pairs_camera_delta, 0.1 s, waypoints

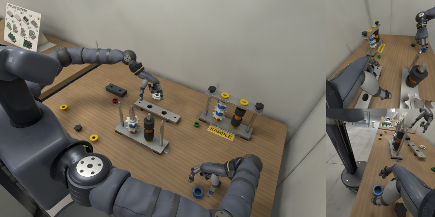R 147 309 824, -38 86 34, -70 -51 50, 67, tips 15 6 124, 23 88 126, 6 88 125, -10 40 66, -21 40 59. L -57 -53 1033, 0 97 25, -99 3 -11, 60, tips 15 5 124, 15 -98 125, 6 -44 74, -10 -41 65, -22 -40 58. Camera 849, 4 -73 -69

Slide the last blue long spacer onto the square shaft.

R: position x=+0 y=+0 z=+0 rotation rx=-0.2 ry=+0.4 rz=+0.1 grip=-1 thumb thumb_x=+0 thumb_y=+0 thumb_z=+0 index index_x=+0 index_y=+0 index_z=+0 middle middle_x=+0 middle_y=+0 middle_z=+0 ring ring_x=+0 ring_y=+0 ring_z=-1 little little_x=+0 little_y=+0 little_z=+0 | L: position x=+0 y=-30 z=+72 rotation rx=+1.0 ry=-9.6 rz=-9.5 grip=-1 thumb thumb_x=+0 thumb_y=+0 thumb_z=+0 index index_x=+0 index_y=+0 index_z=+0 middle middle_x=+0 middle_y=+0 middle_z=+0 ring ring_x=+0 ring_y=+0 ring_z=+1 little little_x=+1 little_y=+0 little_z=+1
